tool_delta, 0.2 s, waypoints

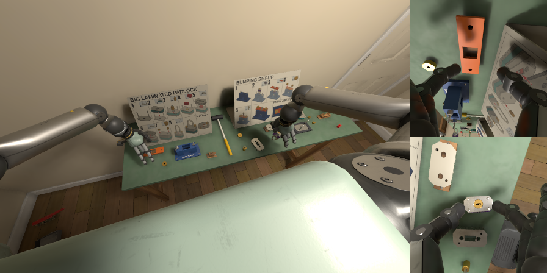R 415 648 418, 28 95 17, 53 0 -85, 36, tips 0 -28 145, 23 86 142, 0 26 146, -23 78 145. L -312 682 355, 30 95 8, -23 0 97, 50, tips 0 35 145, 23 -101 130, 0 -33 147, -23 -101 130. Base. Head -16 58. Camera 1601, 0 85 52, 100 0 0

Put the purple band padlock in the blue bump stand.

R506500482500506500485t500509497i500499500m500486496r500499500 L500500500500500500499t500499500i500498499m500500500r500498499 B500500500 E501500
